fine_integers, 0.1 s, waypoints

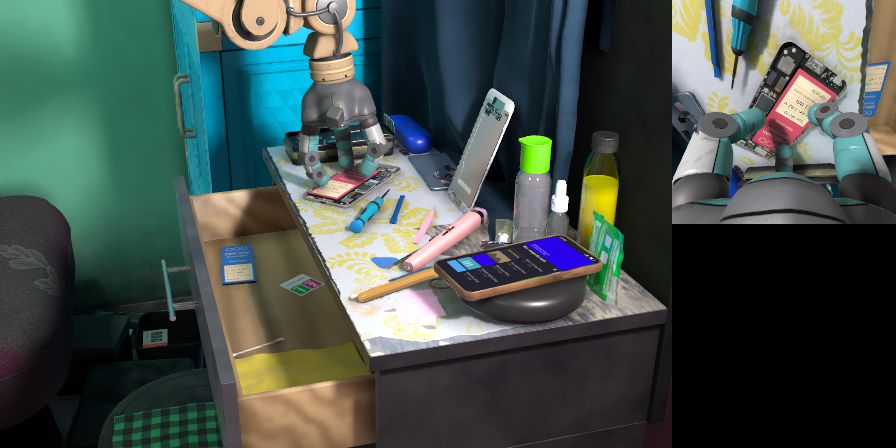R 434 618 783, 13 2 -99, -98 -15 -13, 54, tips 0 -33 119, 34 20 123, -35 20 123. Camera 1159 -273 1224, -58 70 -42, 77 63 -3
43370,61829,78252,-23089,19759,-1269,5429,0,-3279,11931,3411,1970,12310,-3503,2022,12326

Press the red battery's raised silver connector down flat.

42711,62484,78295,-22864,19921,-1356,4545,0,-3349,11953,2821,1660,11910,-2803,1622,11926
